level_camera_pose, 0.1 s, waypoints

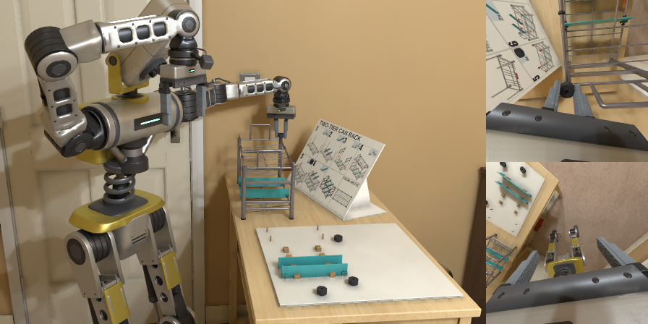R -133 266 1170, 0 100 0, -56 0 -83, 110. L 163 533 2010, 3 100 0, -97 3 25, 24. Base. Camera 742, 0 31 95, 100 -1 0
R467567542500600500444500417110 L541633753503600500403503525024 B500500500

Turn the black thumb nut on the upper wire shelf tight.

L541633753504600499407504538000
